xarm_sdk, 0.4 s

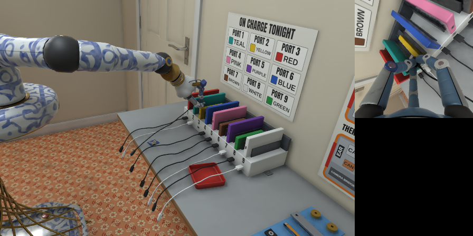R 740 -192 923, 70 3 -71, -71 -2 -70, 5, tips 0 -2 144, 14 6 146, -14 6 146. Base. Camera 201 -1005 1367, 42 77 -47, 89 -46 4
arm.set_servo_cartesian([740.2, -191.5, 923.1, -135.4, 0.3, -87.7])
arm.set_gripper_position(31)
arm.move_thumb(0.0, -2.4, 143.7)
arm.move_index(13.7, 5.7, 145.6)
arm.move_middle(-13.6, 5.6, 145.7)
base.move(0.0, 0.0, 0.0)

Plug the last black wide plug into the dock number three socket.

arm.set_servo_cartesian([760.8, -193.4, 912.5, -135.3, 0.0, -89.8])
arm.set_gripper_position(0)
arm.move_thumb(0.0, -1.7, 142.8)
arm.move_index(3.8, 3.8, 141.4)
arm.move_middle(-3.7, 3.8, 141.4)
base.move(-0.1, 0.0, 0.0)
